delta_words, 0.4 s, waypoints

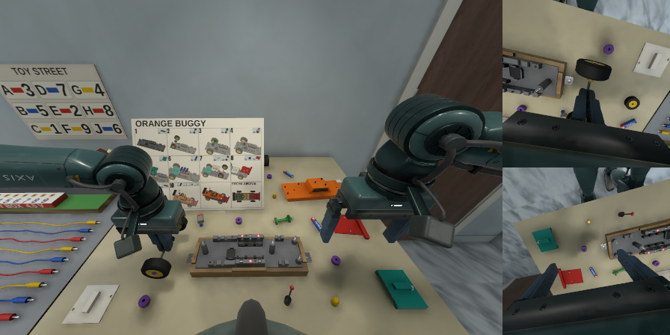R 198 279 183, 0 100 1, -100 0 0, 110. L -195 361 211, -1 100 -1, -100 -1 -1, 4. Base. Head 0 35. Camera 442, 0 57 82, 100 0 0

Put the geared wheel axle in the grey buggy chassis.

R right 0 L right 83 up 50 tipright 1 close 4 B500500500 E501500
